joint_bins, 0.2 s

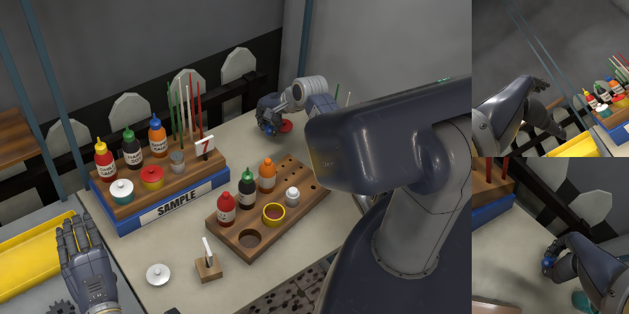R joints 61 38 -33 63 30 -60 -18, 525 -532 51, 0 -1 -100, 96 -27 0, 18, tips 15 29 124, 24 62 126, 6 61 125, -10 40 61, -21 39 56. L joints -46 -10 41 112 82 -24 -71, 508 79 254, 75 -43 -50, -43 25 -87, 96, tips 15 12 123, 21 -106 124, 4 -106 125, -13 -107 122, -28 -104 102. Torso joints 640. Base. Camera 2 336 1070, 39 -54 -75, -81 -59 0

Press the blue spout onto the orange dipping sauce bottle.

135 122 123 165 118 103 152 8 128 129 127 128 128 128 128 128 128 128 128 126 128 129 126 128 128 128 128 126 128 130 255 128 128 128 128 128 128 128 128 128 128 128 128 128 128 128 127 128 128 128
